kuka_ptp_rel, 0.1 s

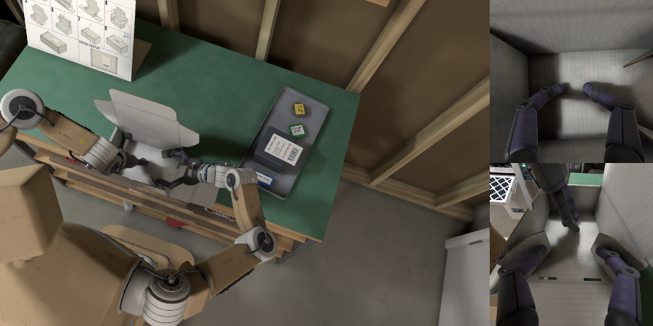R joints 49 37 -58 83 -57 21 121, 399 -84 48, -3 88 -47, 100 3 -1, 79, tips 0 -48 146, 0 47 147. L joints 97 -10 -119 95 -66 -22 -73, 407 35 17, 43 -1 -90, 1 -100 1, 30, tips 0 27 144, 0 -19 143. Torso joints 490. Base. Camera 39 -371 1230, 37 3 -93, 32 -94 9

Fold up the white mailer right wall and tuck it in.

R: PTP_REL {A1 -0.04, A2 -0.58, A3 -0.05, A4 0.03, A5 0.19, A6 -0.56, A7 0.23}
R: GRIP(80.7)
L: PTP_REL {A1 0.01, A2 0.01, A3 0.01, A4 0.08, A5 -0.02, A6 -0.04, A7 0.06}
L: GRIP(4.8)
L: SET_thumb({thumb_x 0.0, thumb_y 1.6, thumb_z 1.1})
L: SET_index({index_x 0.0, index_y -4.3, index_z 2.2})
